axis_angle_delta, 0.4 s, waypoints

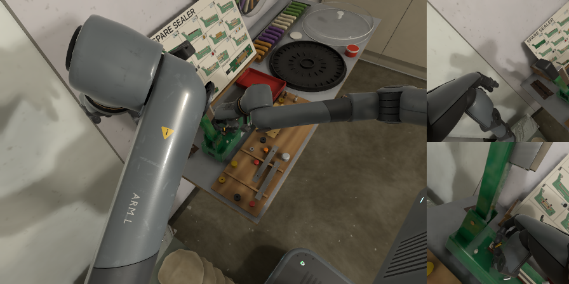R 643 -136 923, 3 2 -100, 96 27 3, 3, tips 17 32 107, 25 56 109, 6 45 65, -13 42 58. L 584 167 1312, 0 0 -100, -100 0 0, 96, tips 17 13 122, 29 -106 123, 6 -107 125, -18 -107 121. Base. Camera 268 260 1660, 41 -37 -83, -74 -67 -7

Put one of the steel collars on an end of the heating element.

right position: -0.1 0.0 0.0; rotation: 0.90 -0.41 -0.14 0.1; gripper: 0.5; thumb: 0.0 -0.2 0.0; index: 0.0 0.2 0.0; middle: 0.0 0.0 0.0; ring: 0.0 0.0 0.0
left position: 0.0 0.0 0.0
base: 0.0 0.0 0.0
